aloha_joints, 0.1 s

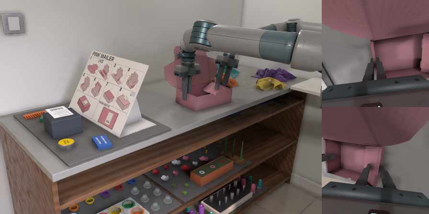R joints 90 41 -99 95 -86 66 -109, 659 -175 907, 8 26 -96, -29 -92 -27, 38. L joints 95 9 -111 64 -77 74 -145, 728 43 890, 0 1 -100, -29 -96 0, 8. Torso joints 700. Base. Camera -78 1256 1381, 58 -73 -35, -78 -63 2
[1.651, 0.165, -1.939, 1.118, -1.344, 1.290, -2.526, 0.07, 1.573, 0.709, -1.726, 1.667, -1.495, 1.158, -1.909, 0.30, 0.700, 0.000, 0.000, 0.000]

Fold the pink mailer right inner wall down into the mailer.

[1.649, 0.164, -1.936, 1.111, -1.338, 1.294, -2.537, 0.00, 1.605, 0.596, -1.789, 1.598, -1.524, 1.285, -1.851, 0.27, 0.700, 0.000, 0.000, 0.000]
